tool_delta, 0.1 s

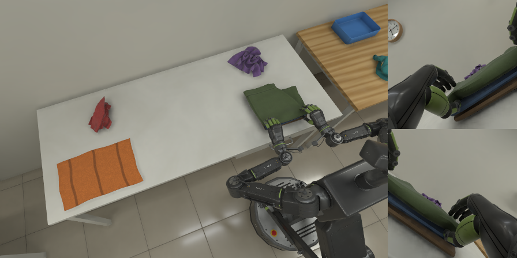R 607 1210 673, -36 60 71, -30 -80 52, 33, tips 15 24 124, 21 72 126, 4 72 125, -13 72 122, -27 74 109. L 414 1207 603, -17 59 79, 12 81 -58, 32, tips 15 -25 123, 21 -72 125, 4 -72 125, -13 -72 122, -27 -73 109. Base. Camera 2066, -2 90 43, 100 2 0

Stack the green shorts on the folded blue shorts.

R500497500501500500509t499490501i500500500m500499500r500500500l500499501 L500503500499500500514t499513502i500500500m500500500r500500499l500500500 B500500500
